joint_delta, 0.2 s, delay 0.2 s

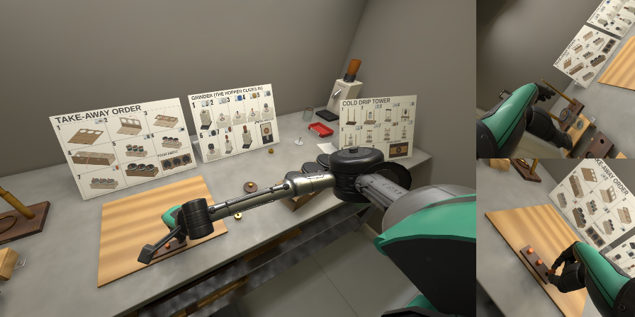R joints 67 39 -94 116 25 -66 72, 425 -26 52, 1 -1 -100, 95 32 0, 0, tips 15 37 124, 16 59 125, 6 44 68, -10 40 61, -21 40 55. L joints -22 39 44 130 69 -57 -25, 422 403 245, 47 3 -88, -83 35 -43, 96, tips 15 10 124, 21 -104 125, 4 -104 125, -12 -105 122, -28 -102 104. Torso joints 289. Base. Head -26 36. Camera 114 -39 574, 68 -36 -64, -44 -90 4

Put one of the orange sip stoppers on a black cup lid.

R572605510576511533425501t501513496i502488496m500500496r500501497l500500497 Lt500500500i500500500m500500500r500500500l500499499 E500500
